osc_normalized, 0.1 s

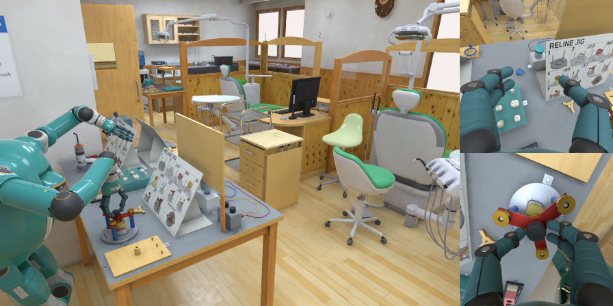R 407 -165 109, 2 -1 -100, -79 -62 -1, 34, tips 0 -26 145, 12 25 147, -12 24 146. L 484 215 314, 82 -5 -57, -3 -100 5, 73, tips 0 46 145, 12 -45 147, -12 -44 147. Base. Camera 549 -1422 801, 26 90 -35, 96 -28 -1

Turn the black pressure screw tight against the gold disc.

[0.000, 0.000, 0.000, 0.000, 0.000, -0.019, 0.81, 0.000, 0.027, 0.000, 0.000, -0.026, 0.000, 0.000, -0.023, 0.000, 0.000, 0.000, 0.000, 0.000, 0.000, 0.000, -0.17, 0.000, 0.000, 0.000, 0.000, 0.000, 0.000, 0.000, 0.000, 0.000, 0.000, 0.000, 0.000]
